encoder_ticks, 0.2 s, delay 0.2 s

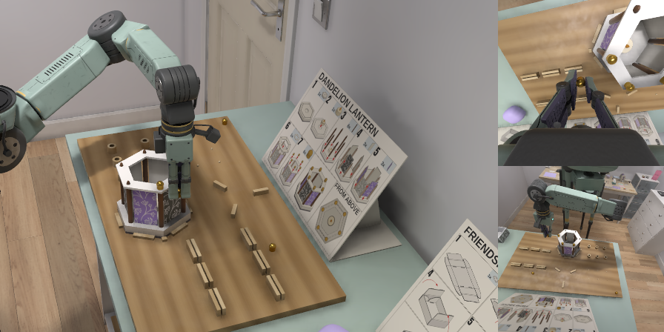R joints -11 114 73 110 62 96 -77, 494 -326 190, 1 0 -100, 46 89 0, 14. Torso joints 607. Base. Camera -122 -1272 1054, 53 62 -58, 78 -62 5
1927,3344,2882,3301,2755,3141,1170,14,607,0,0,2048

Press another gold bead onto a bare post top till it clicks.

1781,3332,2759,3454,2679,3166,1126,13,607,0,0,2048
